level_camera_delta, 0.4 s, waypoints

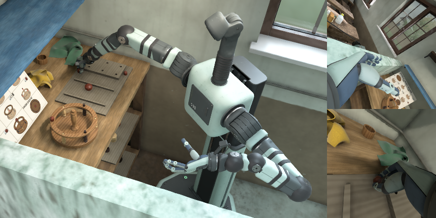R -318 1528 1738, -17 98 -10, -49 0 87, 7, tips 13 26 104, 13 54 105, 5 37 61, -8 34 54. L 144 1107 879, -80 -10 59, 60 -25 76, 81, tips 13 10 103, 18 -89 104, 3 -89 105, -11 -90 102. Base. Camera 1553, 7 72 70, 100 -9 0

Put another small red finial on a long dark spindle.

R500486500500500500493t501511497i502490497m500500496r500500496 L500500500500500500500 B500500500
